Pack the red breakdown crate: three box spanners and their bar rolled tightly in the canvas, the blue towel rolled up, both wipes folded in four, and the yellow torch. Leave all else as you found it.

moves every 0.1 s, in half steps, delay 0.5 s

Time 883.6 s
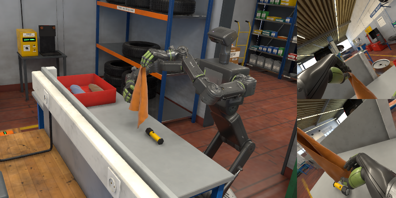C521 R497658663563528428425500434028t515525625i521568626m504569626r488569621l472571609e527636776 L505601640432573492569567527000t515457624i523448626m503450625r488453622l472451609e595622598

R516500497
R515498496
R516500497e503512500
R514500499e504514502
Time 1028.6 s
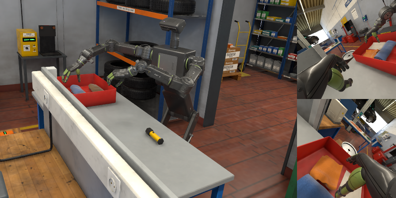C521 R378671754490599491426486434096t515488623i521602625m504605626r488605622l472603603e437619841 L460649690462591517592537509032t515476624i521430625m504430625r487429621l473427609e573639680

R503508500500500497500t500499499i500498499m500497499l500501500
R503508500t500505500i500497500m500495500r500495500l501494503
R503508500i500498500r500496500l500496502
R504508502500498497500t499504499i500496500m500495500r500495500l500496502
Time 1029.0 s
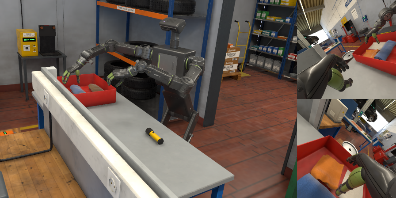C521 R378674754491599491426488434091t515496625i521601626m504603626r487600622l472600605e437619841 L460649690462591517592537509032t515476624i521430625m504430625r487429621l473427609e573639680

R504508502m500495500r500496500l500496502
R503506500t500502499i500492499m500495500r500495500l500496502
R503508500502500499500t500503500i500497500m500495500r500495500l500496502
R503508500500500497500t500504500i500497500m500495500r500495500l500496501
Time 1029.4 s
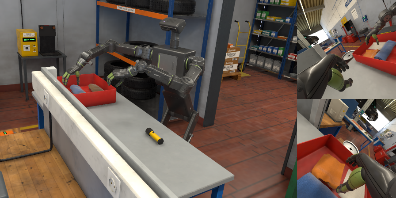C521 R378676754493599491426489434083t516499626i521596626m504598625r488596622l472599605e436619840 L460649690462591517592537509032t515476624i521430625m504430625r487429621l473427609e573639680

R503508500t500505500i500495500m500495500r500496500l500495501
R503508500i500496500m500495500r500495500l500495500
R503508500500500497500t500504500i500496500m500495500r500496500l500495500
R503506500t500504500i500495500m500495500r500495500l500496500
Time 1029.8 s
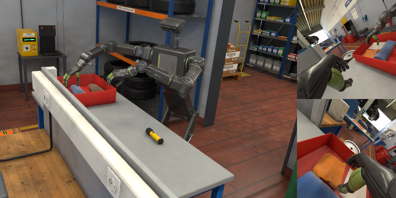C521 R378679754494599491426490433072t515503624i521589625m504591625r488589622l472592608e436620840 L460649690462591517592537509032t515476624i521430625m504430625r487429621l473427609e573639680

R503506500t500504500m500495500r500496500l500496500
R501508502502500499500t500504500i500496500m500495500r500495500l500495500
R503508503500500497500t500504500i500495500m500495500r500495500
R504508502t500504500i500495500m500495500r500495500l500495500
